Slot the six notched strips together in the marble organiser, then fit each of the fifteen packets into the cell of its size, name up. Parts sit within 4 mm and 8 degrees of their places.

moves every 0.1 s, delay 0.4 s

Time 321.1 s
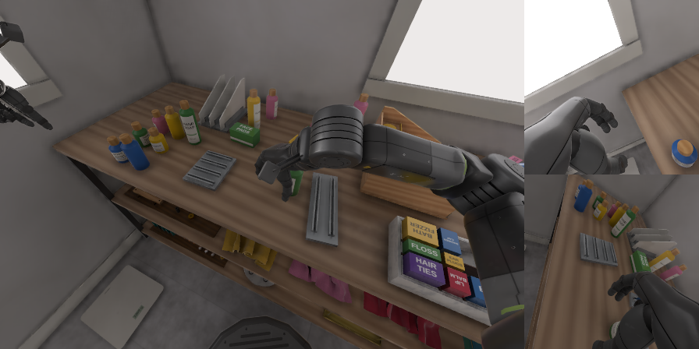C547 R503589326500600500444500583069t514505624i524589625m506589625r490540566l479539560e593563302 L356568358508597521593500463042t515482625i524425625m506425625r490460566l479461560e369538261 E494540

R489502547497518508500
R489502548498518508500
R488502549498518508500
R488503549499518508500
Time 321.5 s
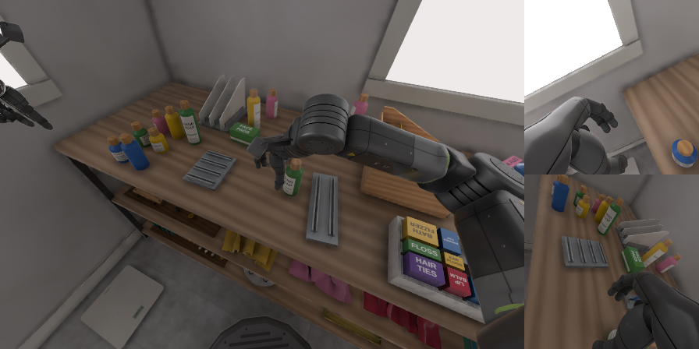C547 R500589337493600497457500590069t514505624i524589625m506589625r490540566l479539560e590564304 L356568358508597521593500463042t515482625i524425625m506425625r490460566l479461560e369538261 E494540

R488503549499518508500
R489504548500518509500
R489504548501518509500
R489504547502518509500
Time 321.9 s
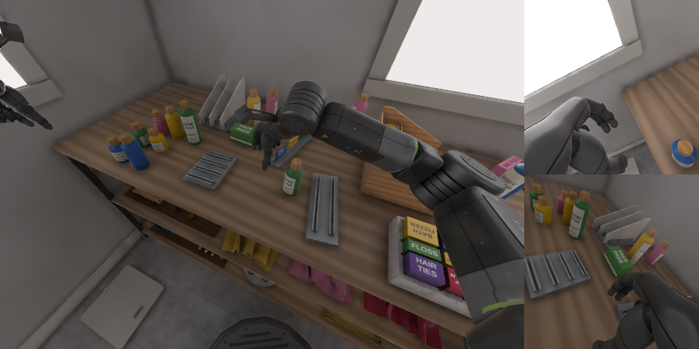C547 R495590356482598495480501598069t514505624i524589625m506589625r490540566l479539560e582566307 L357568358508597521593500463042t515482625i524425625m506425625r490460566l479461560e369538261 E494540

R488504547502518508500
R488505547502518508500
R487506547502518508500
R488507545503519508500
